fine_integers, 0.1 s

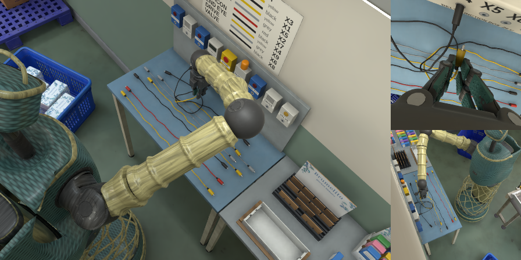R 760 -141 1005, 5 -1 -100, -24 -97 0, 13. Base. Camera -39 -597 2272, 43 24 -87, 58 -81 6
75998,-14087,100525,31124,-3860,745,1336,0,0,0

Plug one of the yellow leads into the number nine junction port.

74546,-20458,100511,31045,-3930,597,39,-2,1,1
